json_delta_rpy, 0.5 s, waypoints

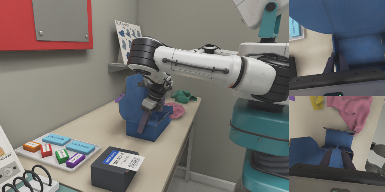R 528 -115 81, 5 1 -100, -99 -12 -5, 38. L 497 101 46, 32 8 -95, 14 -99 -4, 17. Base. Camera 74 784 429, 50 -83 -27, -85 -52 3

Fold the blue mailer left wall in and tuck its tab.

{"right": {"position": {"x": -2.2, "y": -1.5, "z": -14.5}, "rotation": {"roll": -0.1, "pitch": 0.9, "yaw": 0.1}, "grip": 0.31}, "left": {"position": {"x": -2.9, "y": 4.2, "z": -13.1}, "rotation": {"roll": 4.0, "pitch": -10.7, "yaw": 1.2}, "grip": 0.07}}
